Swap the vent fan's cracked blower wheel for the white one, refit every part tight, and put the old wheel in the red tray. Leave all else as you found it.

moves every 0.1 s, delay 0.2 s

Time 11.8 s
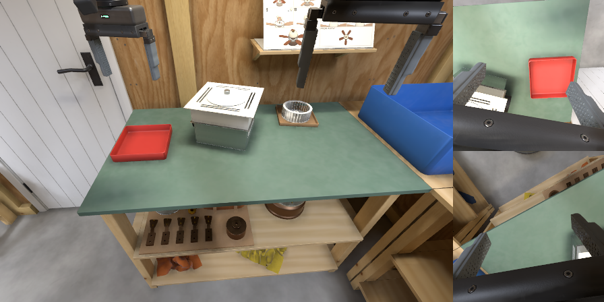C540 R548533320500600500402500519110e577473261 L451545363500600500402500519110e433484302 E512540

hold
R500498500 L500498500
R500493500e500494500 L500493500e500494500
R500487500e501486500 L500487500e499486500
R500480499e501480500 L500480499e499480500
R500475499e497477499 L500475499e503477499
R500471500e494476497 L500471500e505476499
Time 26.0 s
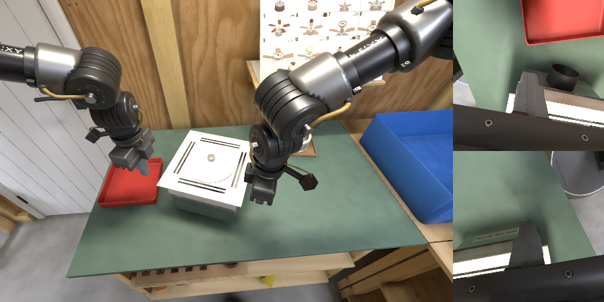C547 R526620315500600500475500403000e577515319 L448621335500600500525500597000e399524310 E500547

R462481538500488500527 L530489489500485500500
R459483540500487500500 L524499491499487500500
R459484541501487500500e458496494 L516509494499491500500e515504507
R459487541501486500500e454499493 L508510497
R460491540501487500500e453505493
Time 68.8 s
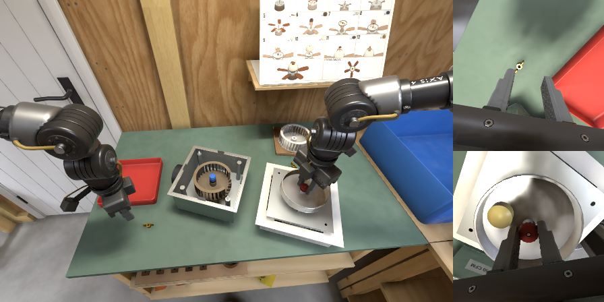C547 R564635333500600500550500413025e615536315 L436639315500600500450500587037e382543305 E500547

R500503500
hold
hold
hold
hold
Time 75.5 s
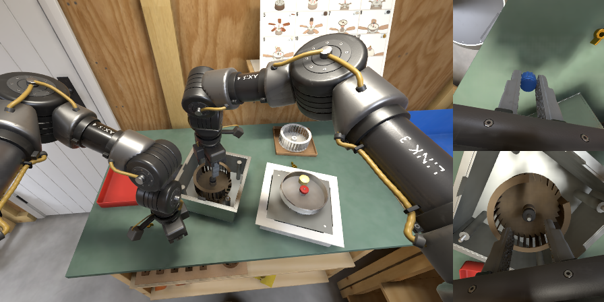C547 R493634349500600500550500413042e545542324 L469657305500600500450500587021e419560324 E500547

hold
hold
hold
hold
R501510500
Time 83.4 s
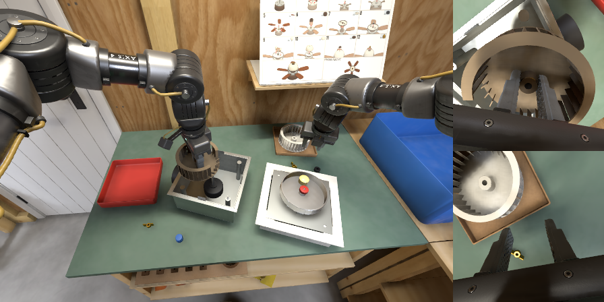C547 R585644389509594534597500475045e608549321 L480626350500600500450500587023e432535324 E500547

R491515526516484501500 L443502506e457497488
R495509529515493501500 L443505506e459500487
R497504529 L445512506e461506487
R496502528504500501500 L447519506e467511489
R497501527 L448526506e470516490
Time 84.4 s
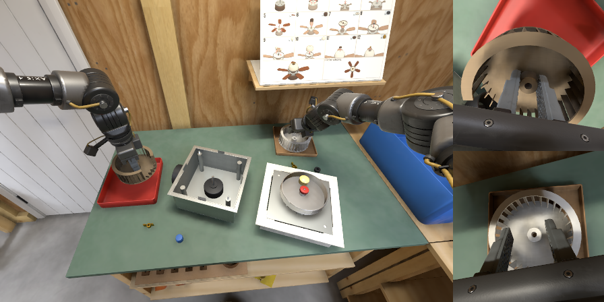C547 R578649414494581558600500510045e603562322 L424644355500600499450501587023e393544312 E500547

L492519501
hold
hold
hold
hold
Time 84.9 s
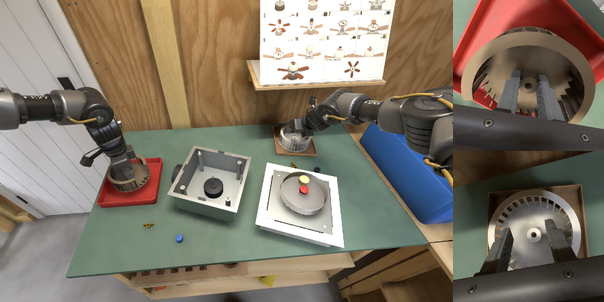C547 R578649414494581559600500510045e603562322 L419652356500600500450500587023e391550312 E500547

hold
hold
R501501500
hold
hold
L500500500
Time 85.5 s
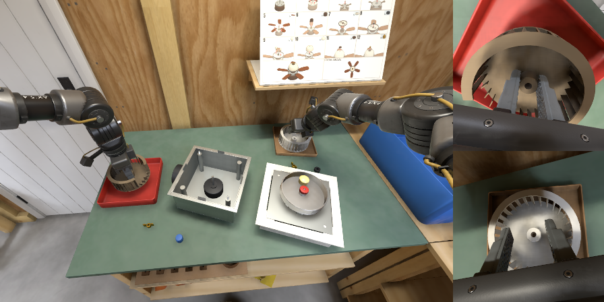C547 R578649414494581559600500510045e603562322 L419652356500600500450500587023e391550312 E500547

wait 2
R501508501 L499507498
R501517502 L498515497
R501525502 L498521498
R500524502 L499521499
R500519500 L500516500
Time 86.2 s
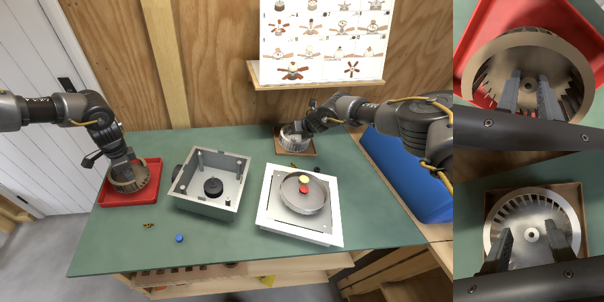C547 R579652415494581558600500510045e602565323 L418655356500600500450500587023e391552312 E500547

R500511500 L501509500
L501503499
hold
hold
R500500500500500500460 L499501500500500500521
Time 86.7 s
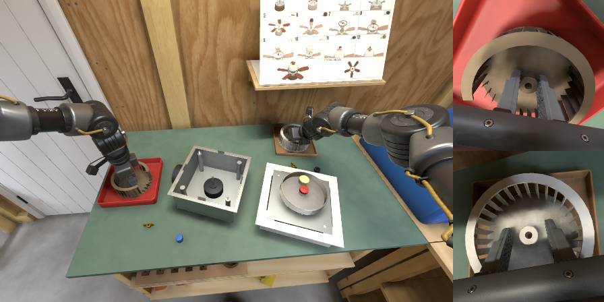C547 R579660415494581559600500510045e598571323 L418662355500600500450500587023e392556313 E500547

R500500500500500500460
R500500499500500500460 L500500500
R500499500500500500465
R500499500
L500500500
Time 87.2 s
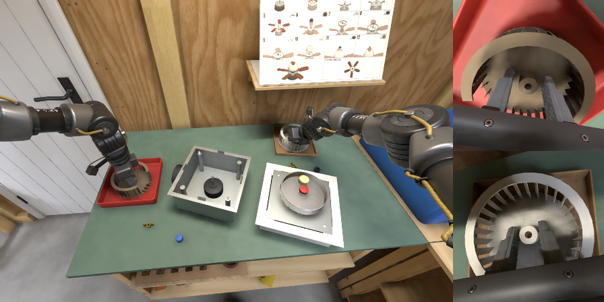C547 R579660415494581559600500510023e598571323 L418662355500600500450500587044e392557313 E500547

R500498499 L500498500
R500490495 L500487500e498488500
R501483489 L501474499e496478498
R502486479 L504461496
R503493471 L508456490
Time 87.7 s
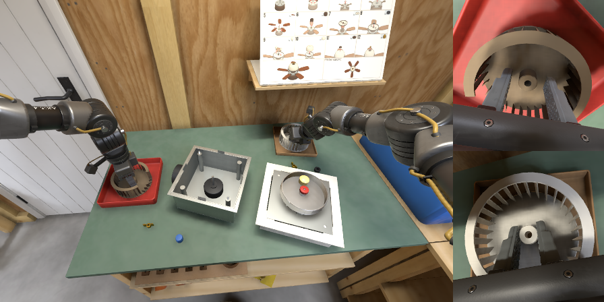C548 R579658414494581559600500510023e600570322 L419659355500600500450500587044e392555312 E500547

R503499468 L519466479
R502498469 L531480469
R497491472499498500500 L537493462
R489481475500494500500 L539498461e507498504
R474471478500488500500 L539502459e512498507
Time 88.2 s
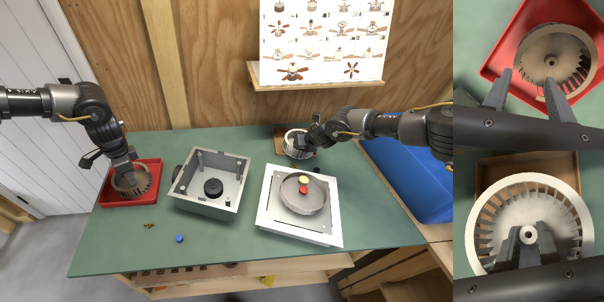C547 R580656400494581559600500510023e613563318 L428644346500600500450500587044e389545310 E500547

R462468478500483500500e505473498 L538503460
R455468479499480500500 L538505460
R453471478499479500500 L538506461
R452473478500479500500 L538508460
R453473477500479500500 L539508461
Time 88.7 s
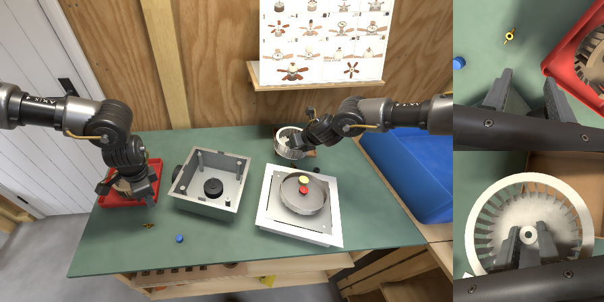C547 R564641388480581555594500534023e619552316 L447645326500600500450500587044e395544314 E500547

R454474477500479500500 L539511461
R454476477500479501500 L535515463
R454481477500479501500e486485505 L526520473
R454485477500478500500 L517522483
R455491476499479500500 L507516493
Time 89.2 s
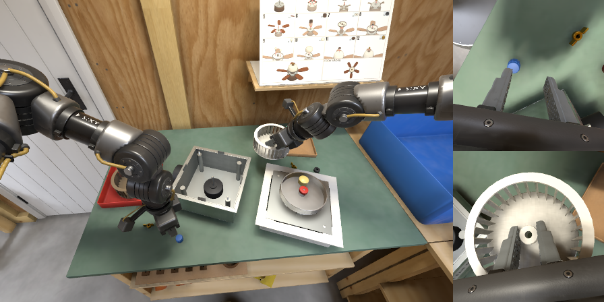C547 R541629376461581545576500565023e615543317 L466651308500600500450500587044e414551323 E500547

R453495476499479500500
R454497476500479500500
R455498476500479500500
R456499475500479500500
R456500476500480500500e471498509
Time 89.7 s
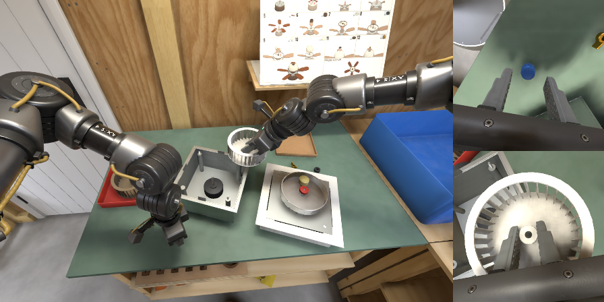C547 R518625364448581527546500589023e606539320 L469656305500600500450500587044e420557324 E500547

R456501476500479501500e468499509
R458505477500480501500
R466514480500484500500 L500500499
R476520486500489500500
R488515493500494500500
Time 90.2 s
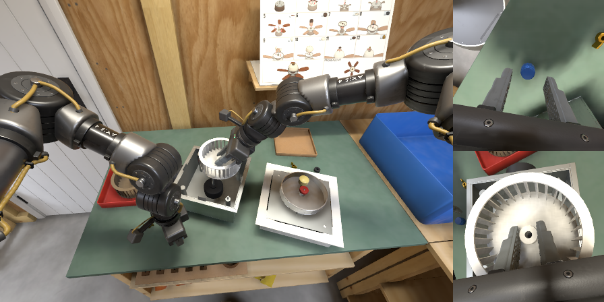C547 R497627352442581507513500599023e590540325 L469656305500600500450500587044e420557324 E500547

hold
hold
hold
hold
hold
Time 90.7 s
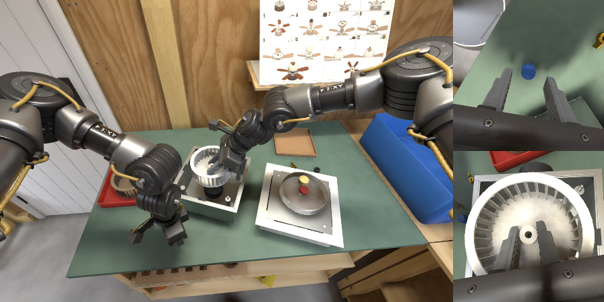C547 R492631349441581503505500600023e584544327 L469656305500600500450500587044e420557324 E500547

R500510501 L500507501e503502500
R500519501 L501514501e502508501
R500522500 L501517501
R500517500 L500516500
R500512500 L500511500
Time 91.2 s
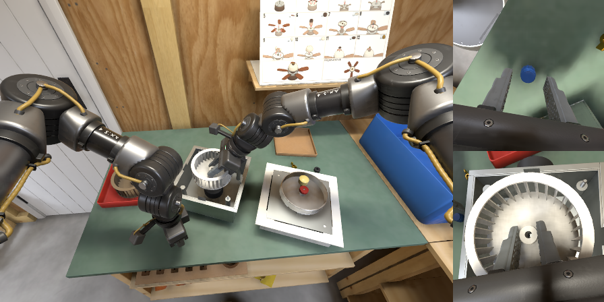C547 R492636349442581503505500600023e583546327 L469659305500600500450500587044e420558324 E500547

R500509500 L500507499
R501506500 L500503500
hold
hold
L500500500500500500460
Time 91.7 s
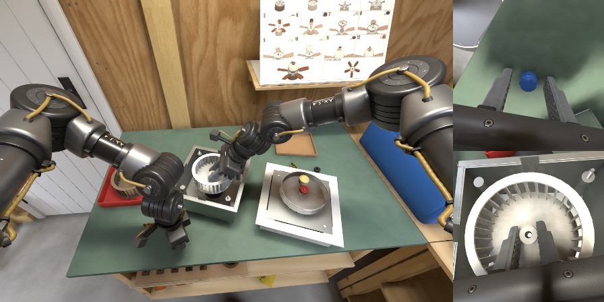C547 R492641349441581503505500600023e583551328 L469663305500600500450500587044e421563324 E500547

L500500500500500500460
L500500500500500500460
L501499500500500500463
hold
hold
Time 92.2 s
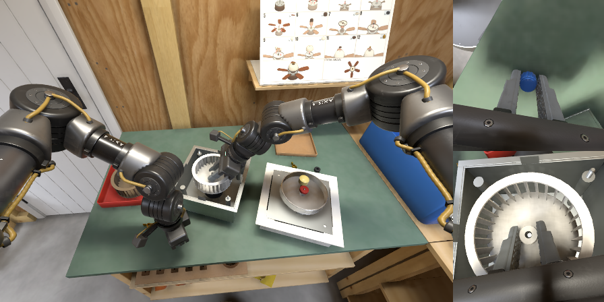C547 R492641349441581503505500600023e583551328 L469664305500600500450500587021e421563324 E500547

L500498500
L498488500
L495475501
L484465504
L472461507
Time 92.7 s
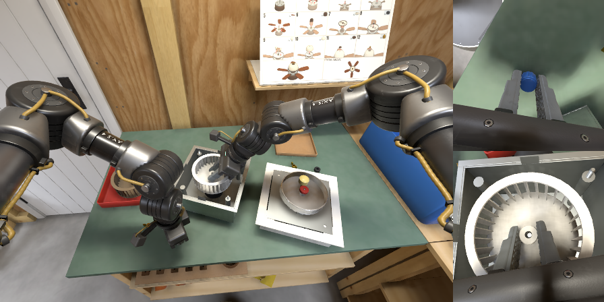C547 R492641349441581503505500600023e583551327 L469660305500600500450500587021e420561324 E500547

L463463509
L458466510
L456469511e451468474
L457474511
L465488509
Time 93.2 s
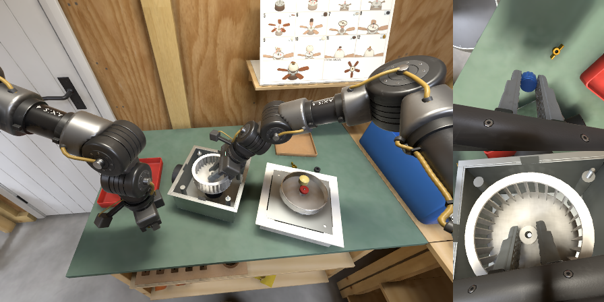C547 R492641349441581503505500600023e583551327 L450641310500600500450500587021e398542315 E500547

L475503506
L487507504
L495504502
hold
hold
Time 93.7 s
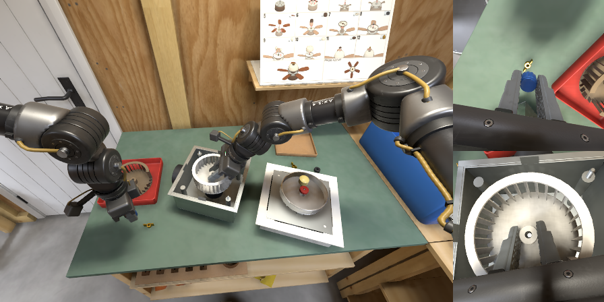C547 R492641349441581503505500600023e583551327 L439639312500600500450500587021e387541308 E500547

hold
hold
R501508500
R501517500
R501523500
R501522500
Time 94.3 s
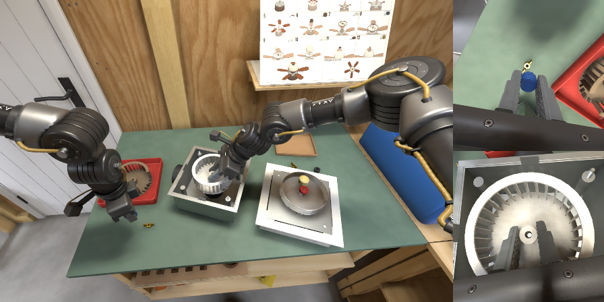C547 R492642349441581503505500600023e582552328 L439639312500600500450500587021e386541308 E500547

R501517500
R501511500500500500522
hold
hold
hold
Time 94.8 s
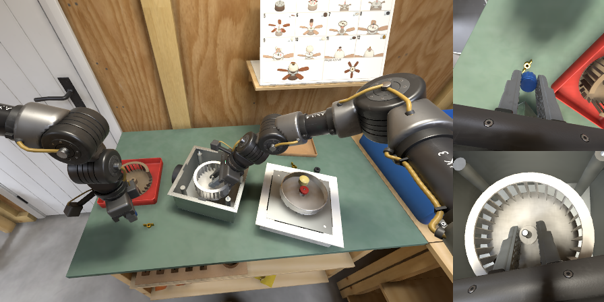C547 R492651349441581503505500600028e581559328 L439639312500600500450500587021e386541308 E500547

R499498500
R499486500
R500472500
R500456500
R503449500500501500497e508461497
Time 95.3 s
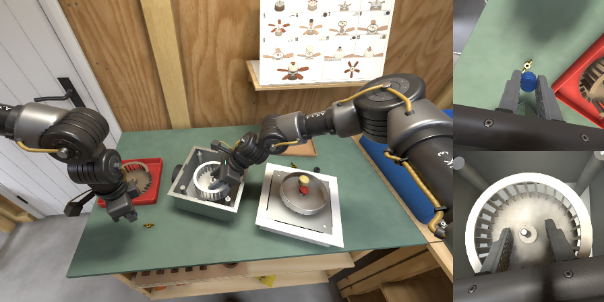C547 R492650349441581503505500600045e581558328 L439639312500600500450500587021e386541308 E500547

R518454504500504500500e519464494
R536467509500507500500e535472490
R550482513500509500500
R556493514500510500500
R557501514499510499500
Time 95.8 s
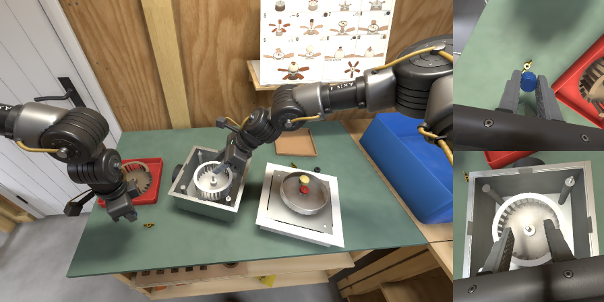C547 R499629351442581506510500599042e591542326 L439639312500600500450500587021e387541308 E500547

R557504515499510498500
R557508514498511494500
R558511514497511490500
R559513514496511488500e518500491
R559514513495510488500e513499493
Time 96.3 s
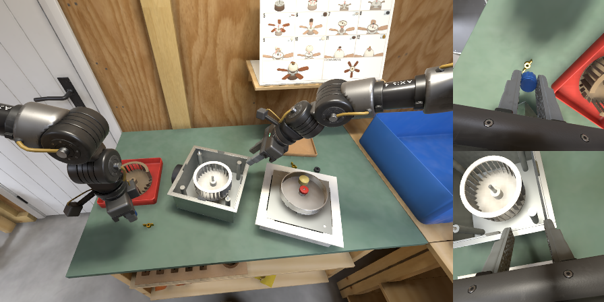C547 R530629360448584516530500595042e612539318 L439639312500600500450500587021e386541308 E500547

R559514512495510488500e511500494
R558513513495511488500e510504495
R558513513494511489500
R558514513494511489500e504509499
R558515512493510489500e501510501
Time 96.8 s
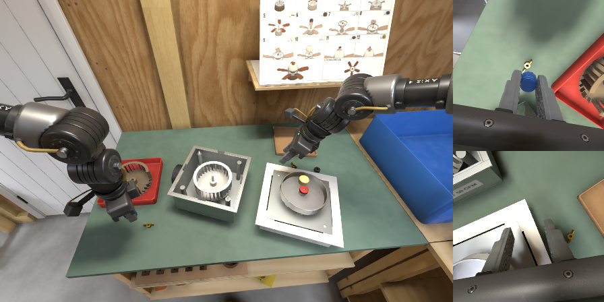C547 R557635366467593517545500589042e618540315 L439639312500600500450500587021e386541308 E500547

R556518511493510489500e497514504
R552524510493509489500e492519507
R547532508492509490500e484524511
R533535505492506490500e476527514
R517532502493503490500e473530513
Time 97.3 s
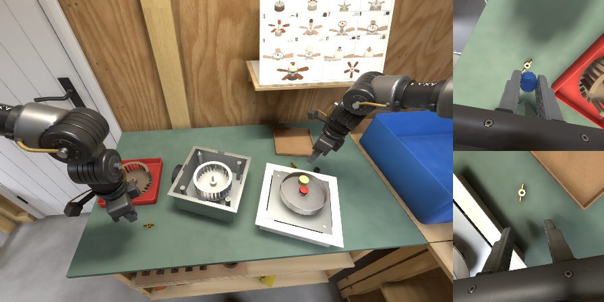C547 R585644372487599509560500580042e618547316 L439639312500600500450500587021e386541308 E500547

R505521500
R501509499498500497500
hold
hold
hold
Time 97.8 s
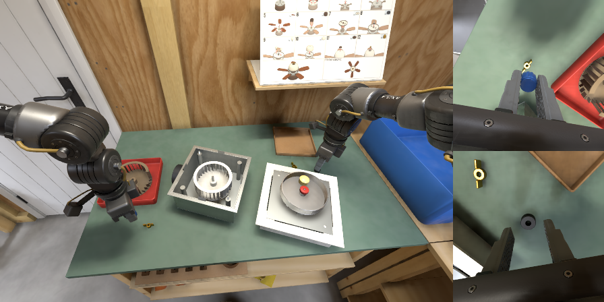C547 R595656373500600500565500576042e609558320 L439639312500600500450500587021e386541307 E500547

R499511501
R499520501
R499520500
R499513500
R500506500
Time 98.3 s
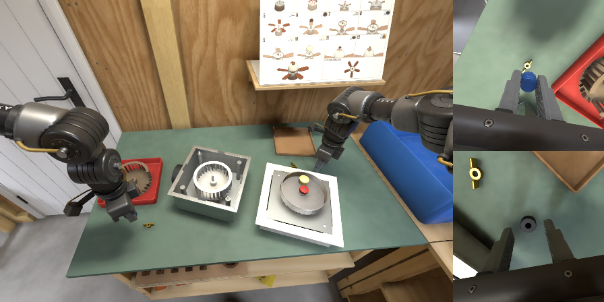C547 R594662373500600499565500576042e607562321 L439639312500600500450500587021e386541308 E500547

hold
R500500500
R500500500500500500460
R500500500
hold
hold
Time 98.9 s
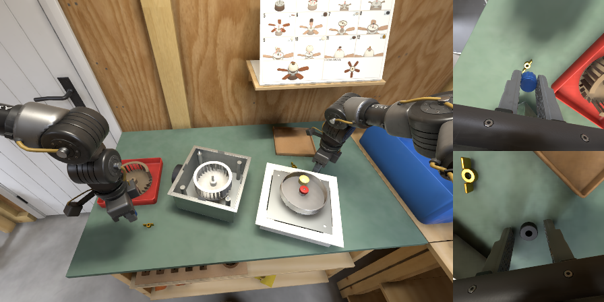C547 R594664373500600500565500576042e606563321 L439639312500600500450500587021e386541308 E500547

hold
hold
R500497500
R498486499
R493474498500501500500
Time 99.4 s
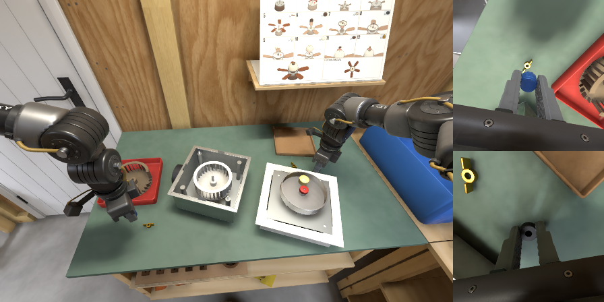C547 R594664373500600500565500576021e606563321 L439639312500600500450500587021e386541308 E500547

R481465495500502500500
R467461492500504500500
R457463490500505500500
R452468489500505500500
R450474489499505500500
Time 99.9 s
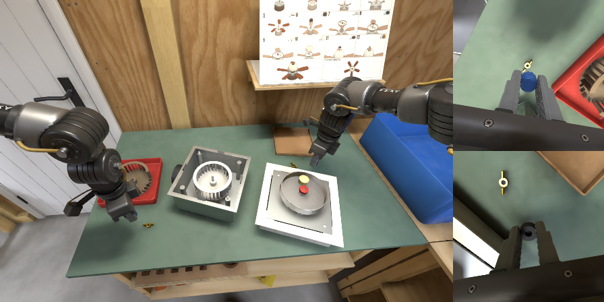C547 R585649371500600500568500573021e608554321 L439639312500600500450500587021e386541308 E500547

R448478488499506500500
R447482488500506500500
R446483487500506500500e471489508
R445484487500506501500e467482507
R445484487500506501500e463484507
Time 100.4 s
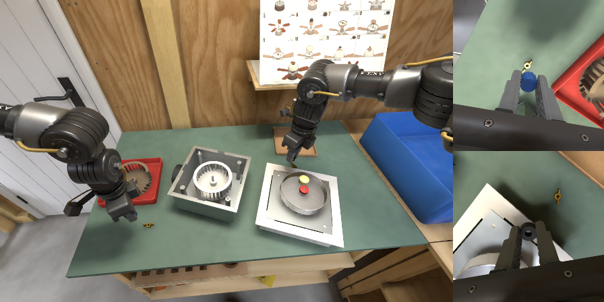C547 R559637365500600500575499566021e600547323 L439639312500600500450500587021e386541308 E500547

R446485487500506500500e461488506
R445485487499506500500e458486504
R445488487499506500500e456487502
R444490488500506500500
R444493488500506500500
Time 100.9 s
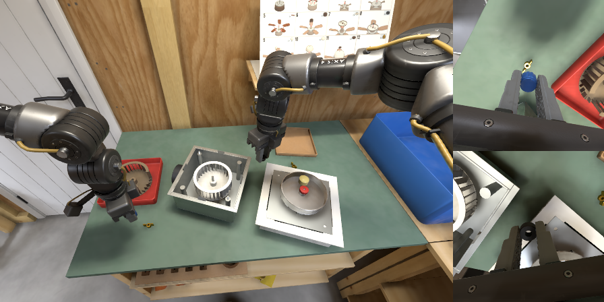C547 R532630358500600500582500558021e581539326 L439639312500600500450500587021e386541308 E500547

R444496487500506501500
R445501487500506501500e451498495
R448506488500506500500e449499492
R459513490501505500500e460509494
R472520493e475518497
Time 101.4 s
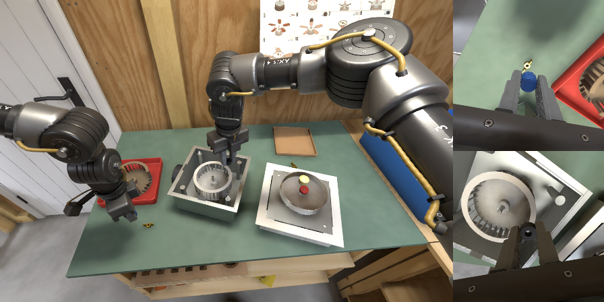C547 R503628352500600499587500549021e557538325 L439639312500600500450500587021e386541308 E500547

R488515497e488512499
hold
R501500500
hold
hold
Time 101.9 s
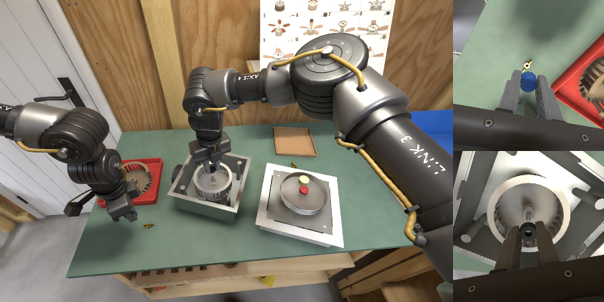C547 R493634349500600500589500546021e545542323 L439639312500600500450500587021e386541308 E500547

hold
hold
R500510501
R499519501500501500500
R499522500
